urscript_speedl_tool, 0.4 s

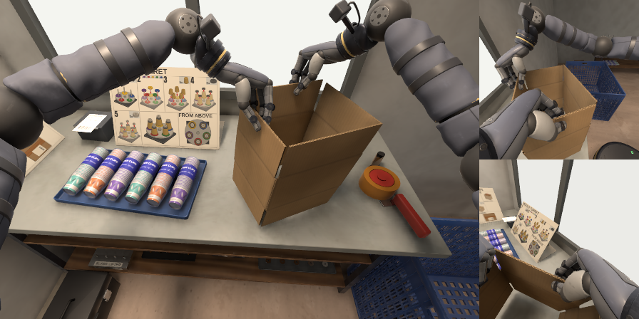R 145 284 540, -39 91 -16, -40 -1 92, 0, tips 15 38 124, 20 51 125, 4 50 125, -13 50 121, -29 50 109. L 45 284 386, 22 85 -48, -92 1 -39, 0, tips 15 -39 124, 23 -53 126, 4 -51 126, -13 -50 122, -28 -49 109. Base. Head 4 46. Camera 1392, 0 71 70, 100 0 0

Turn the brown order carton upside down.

speedl(in_tool([-0.002, 0.003, 0.001, 0.00, 0.00, 0.00]), a=5) # right
rq_move(255) # right
set_thumb([0.000, 0.000, 0.000]) # right
set_index([0.000, 0.000, 0.000]) # right
set_middle([0.000, 0.000, 0.000]) # right
set_ring([0.000, 0.000, 0.000]) # right
set_little([0.000, 0.000, 0.000]) # right
speedl(in_tool([-0.003, -0.002, 0.000, 0.00, 0.00, 0.00]), a=5) # left
rq_move(255) # left
set_thumb([0.000, 0.000, 0.000]) # left
set_index([-0.001, 0.007, -0.002]) # left
set_middle([-0.001, -0.002, 0.002]) # left
set_ring([0.000, 0.000, 0.000]) # left
set_little([0.000, 0.000, 0.000]) # left
set_base([0.000, 0.000, 0.004])
set_head([0.00, 0.00])
